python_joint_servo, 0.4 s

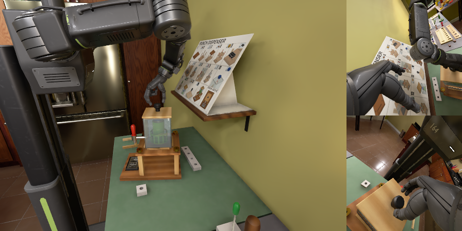R joints 101 19 -114 100 131 -75 -107, 373 -25 342, 8 -1 -100, -99 11 -8, 43, tips 13 11 104, 20 67 105, 5 67 105, -8 34 55, -18 33 50. L joints 123 47 -105 105 116 -57 -5, 493 102 553, 0 0 -100, -50 87 0, 79, tips 12 7 104, 20 -86 105, 6 -85 105, -8 -33 55, -18 -33 50. Torso joints 925. Base. Camera 243 -731 549, 26 90 -36, 96 -29 -2
right.servo_j([1.769, 0.324, -1.992, 1.747, 2.282, -1.303, -1.864])
right.gripper.move(0.043)
right.move_thumb(0.013, 0.011, 0.104)
right.move_index(0.020, 0.067, 0.105)
right.move_middle(0.005, 0.067, 0.105)
right.move_ring(-0.008, 0.034, 0.055)
right.move_little(-0.018, 0.033, 0.050)
left.servo_j([2.141, 0.820, -1.832, 1.837, 2.027, -0.989, -0.082])
left.gripper.move(0.079)
left.move_thumb(0.012, 0.007, 0.104)
left.move_index(0.020, -0.086, 0.105)
left.move_middle(0.006, -0.085, 0.105)
left.move_ring(-0.008, -0.033, 0.055)
left.move_little(-0.018, -0.033, 0.050)
torso.move(0.925)
base.move(0.000, 0.000, 0.000)

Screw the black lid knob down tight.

right.servo_j([1.774, 0.307, -2.033, 1.738, 2.291, -1.271, -1.887])
right.gripper.move(0.033)
right.move_thumb(0.013, 0.019, 0.104)
right.move_index(0.020, 0.059, 0.105)
right.move_middle(0.005, 0.059, 0.105)
right.move_little(-0.018, 0.033, 0.051)
left.servo_j([2.141, 0.820, -1.831, 1.835, 2.029, -0.990, -0.083])
left.gripper.move(0.080)
left.move_thumb(0.012, 0.006, 0.105)
left.move_index(0.020, -0.085, 0.106)
left.move_middle(0.005, -0.085, 0.105)
left.move_little(-0.017, -0.033, 0.049)
